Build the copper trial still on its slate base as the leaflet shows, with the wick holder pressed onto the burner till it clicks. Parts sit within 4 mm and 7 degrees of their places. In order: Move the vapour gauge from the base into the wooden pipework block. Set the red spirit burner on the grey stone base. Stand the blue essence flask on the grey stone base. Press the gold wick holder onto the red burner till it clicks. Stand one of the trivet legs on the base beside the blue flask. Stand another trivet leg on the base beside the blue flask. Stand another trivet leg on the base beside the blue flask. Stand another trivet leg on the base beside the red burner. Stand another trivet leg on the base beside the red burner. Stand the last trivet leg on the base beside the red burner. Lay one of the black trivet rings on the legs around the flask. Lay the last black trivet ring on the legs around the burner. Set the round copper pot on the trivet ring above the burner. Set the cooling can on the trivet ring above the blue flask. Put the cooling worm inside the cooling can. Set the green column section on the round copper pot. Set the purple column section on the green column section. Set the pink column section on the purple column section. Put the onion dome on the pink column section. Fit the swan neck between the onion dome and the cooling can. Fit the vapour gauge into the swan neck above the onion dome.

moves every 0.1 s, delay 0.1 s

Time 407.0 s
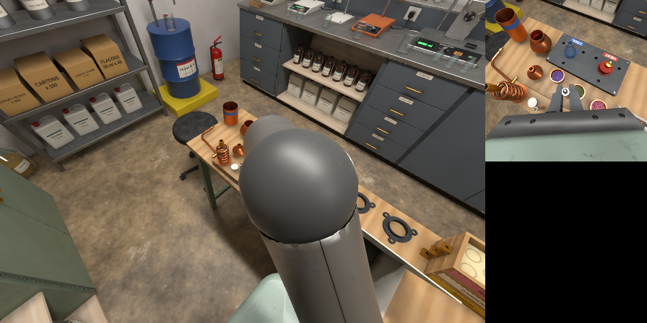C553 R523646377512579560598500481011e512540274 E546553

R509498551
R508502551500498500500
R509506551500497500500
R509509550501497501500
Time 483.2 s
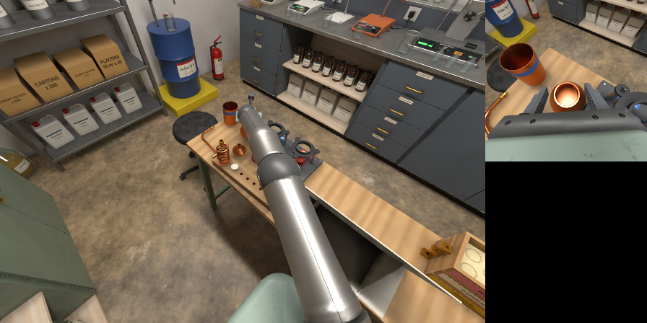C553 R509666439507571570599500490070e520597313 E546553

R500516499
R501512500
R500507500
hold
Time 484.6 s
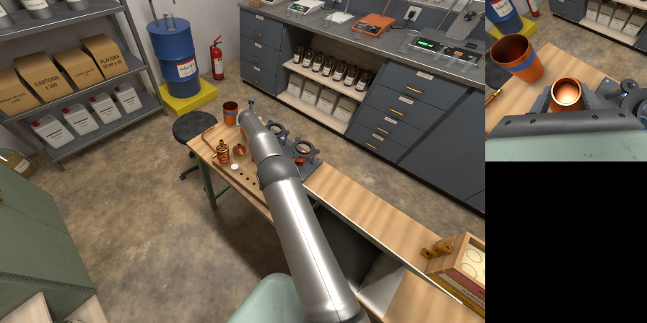C553 R509669439507571570600500491056e520600313 E546553

R506450495
R512447491
R516451486
R521457482
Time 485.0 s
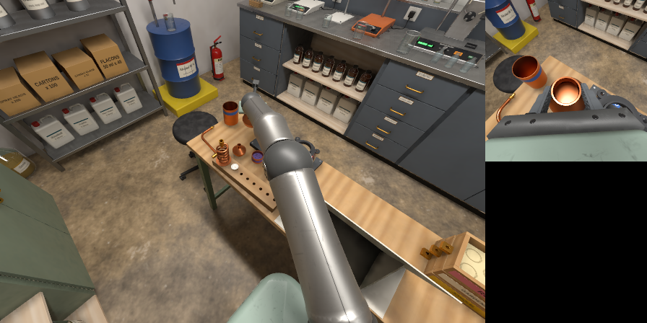C553 R513648436507571570600500491056e522583310 E546553

R526461478
R532468474
R536476471
R538484469
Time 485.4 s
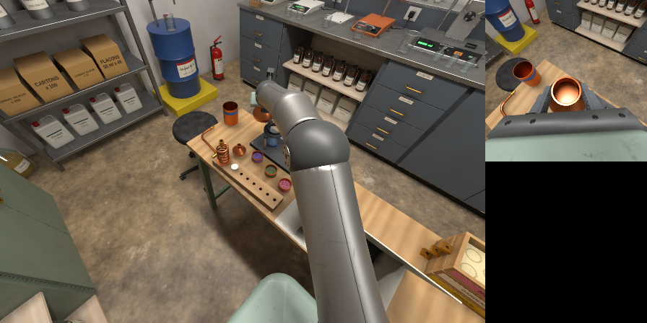C553 R527632424507571570600500491056e531557298 E546553

R540490467
R541496467
R541501467
R540506468
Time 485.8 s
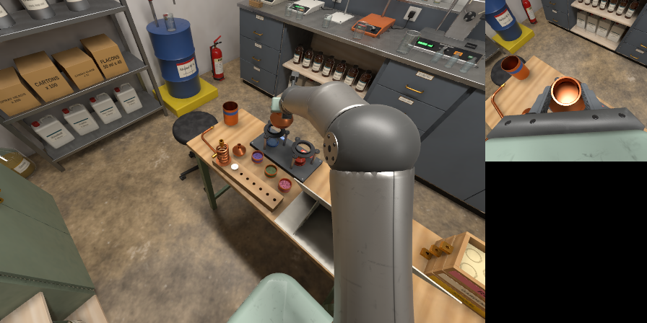C553 R543629411507571571600500491056e538547291 E546553

R539511468
R538516469
R534519472
R525520480
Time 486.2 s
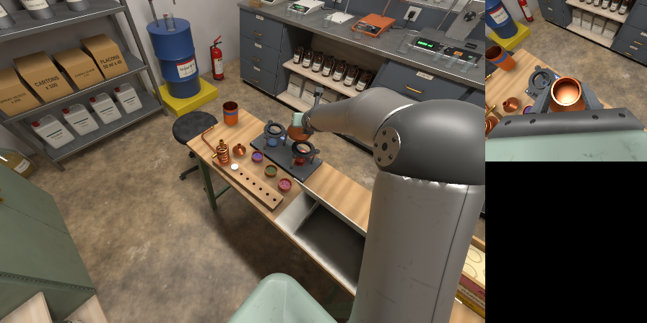C553 R561637395507571570600500491056e551540283 E546553

R514517488
R506510495500501500500
R501503499
hold
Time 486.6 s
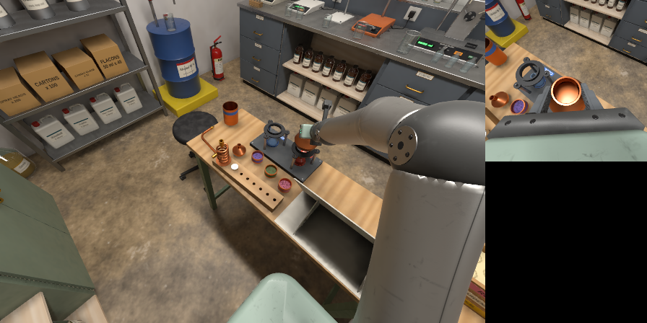C553 R565641392507571570600500490056e553540283 E546553

hold
hold
R500501499
R500504498
R500505499
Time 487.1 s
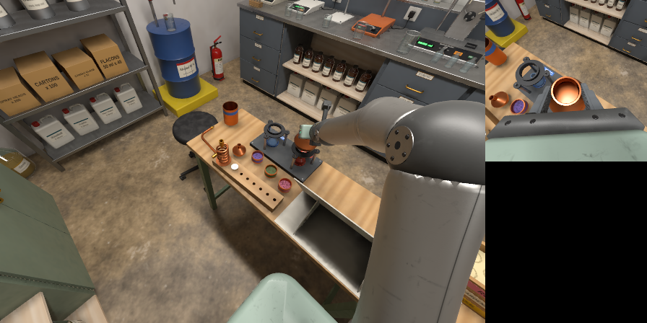C553 R565642392507571570600500490056e553540284 E546553

R500505500
R500505500
R500505499
R500503499
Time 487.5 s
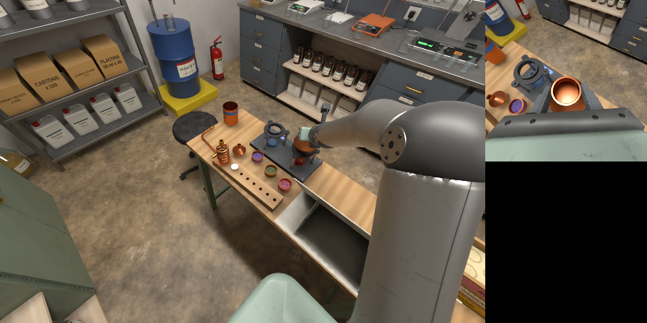C553 R565645392507571570600500490056e552542285 E546553

hold
hold
hold
R500501500500500500510
R500501500500500500509
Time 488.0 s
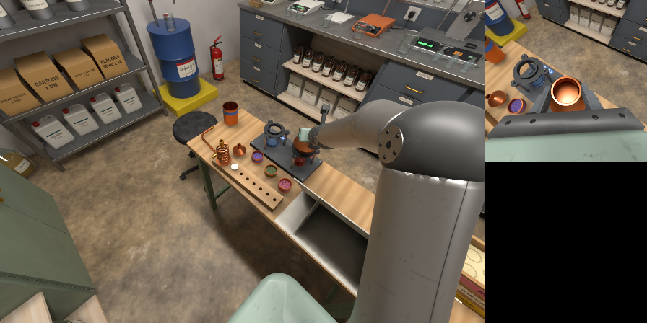C553 R565645392507571570600500490056e552542285 E546553

hold
hold
hold
hold
R500488500
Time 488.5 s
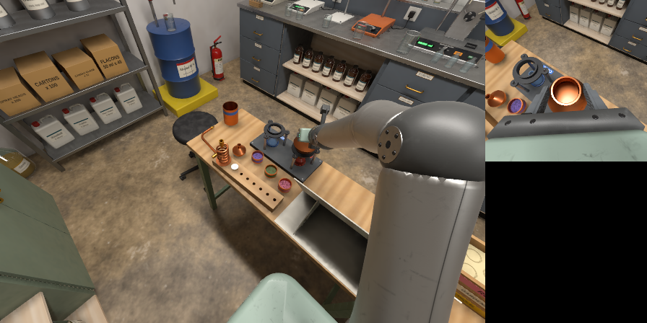C553 R565646392507571570600500490065e552542286 E546553

R500477500
R500475500
R500479500
R500487500
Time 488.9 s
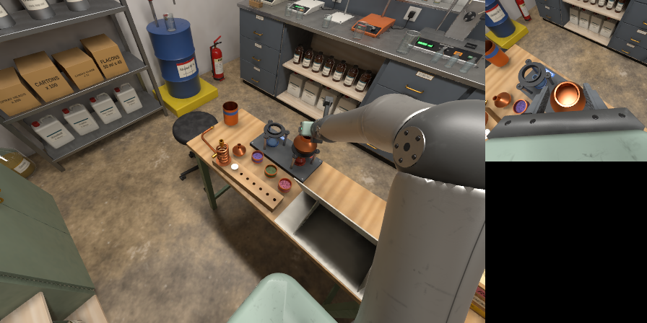C553 R565637392507571571600500490065e553539282 E546553

hold
hold
hold
hold
B500500505
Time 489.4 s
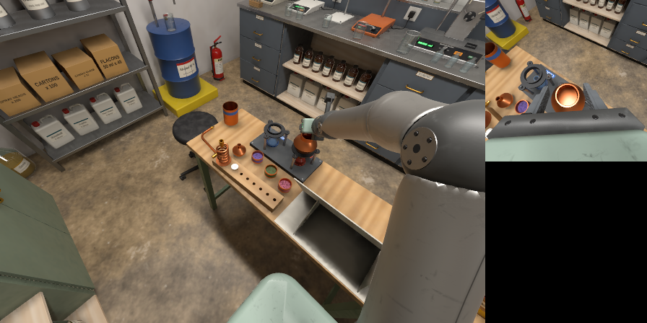C553 R565635392507571570600500490065e553537280 E546553

B500500513
B500500523
B500500533
B500500541
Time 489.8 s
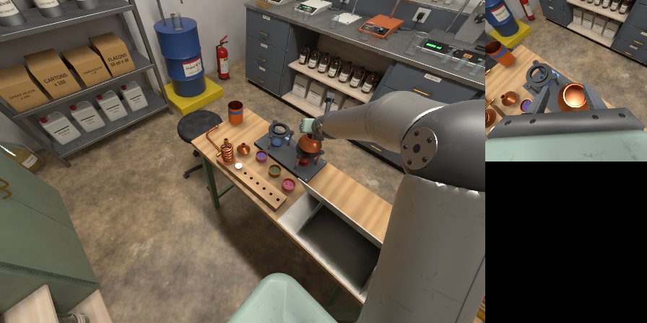C553 R565635392507571570600500490065e553537280 E546553

B500500549
B500500556
B500500563
B500500569
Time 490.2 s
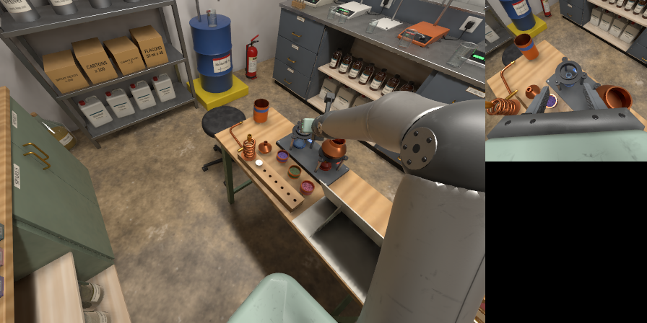C553 R565635392507571570600500490065e553537280 E546553

B500500573
B500500576
B499500578
B499500580
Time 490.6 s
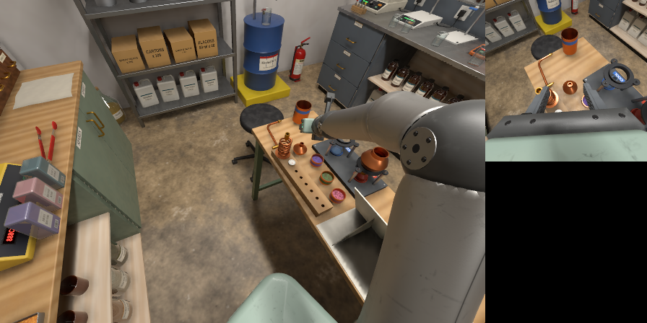C553 R565635392507571570600500490065e553537280 E546553

B500499579
B500500578
B500500576
B501500573
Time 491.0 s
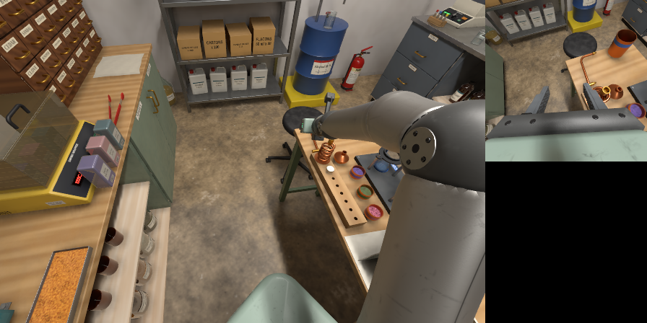C553 R565635392507571570599500490065e553537280 E546553

B500500568
B499500562
B500500556
B500500548
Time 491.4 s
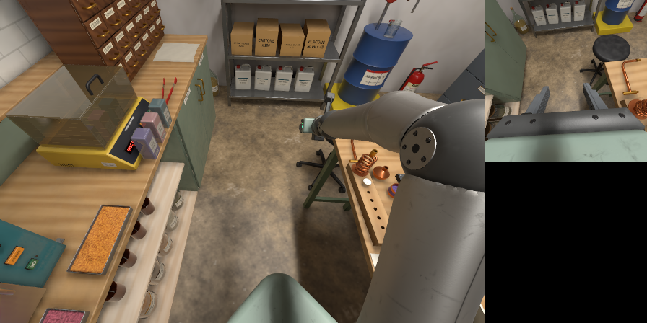C553 R565635392507571570600499490065e554537280 E546553

B500500540
B500500532
B500500523
B500500513
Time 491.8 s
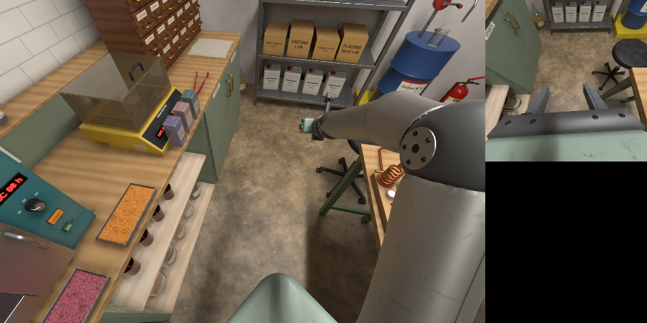C553 R565635392507571570599499490065e553537280 E546553

hold
hold
hold
hold
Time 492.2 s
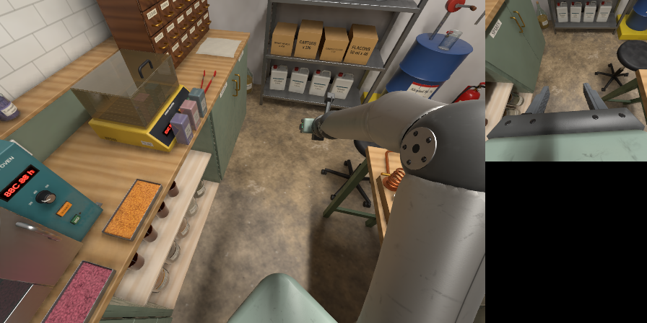C553 R565635392507571570600500490065e553537280 E546553

hold
R500501500
R500506500e500506500
R500515500e500515500
R500522500e500521501
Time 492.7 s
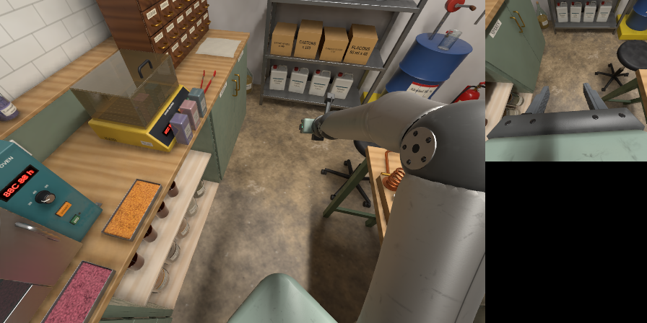C553 R565635392507571570600500490065e553537280 E546553

R500524500e499522502
R500523500e499521502
R500520500e500520500
R500515500e501518497
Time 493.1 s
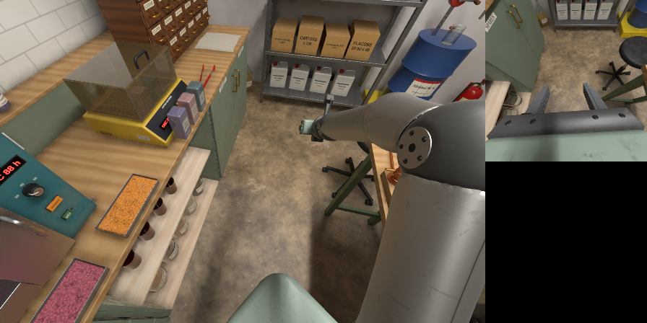C553 R565636392507571570600500490065e553538281 E546553

Re501511497
hold
hold
hold
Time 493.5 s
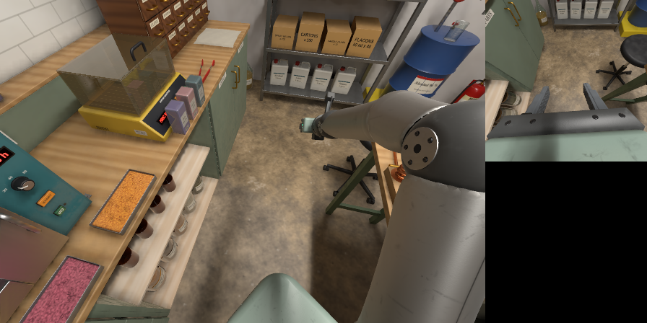C553 R565634392507571571600500490065e554537280 E546553

hold
E498500
E484500
E458500
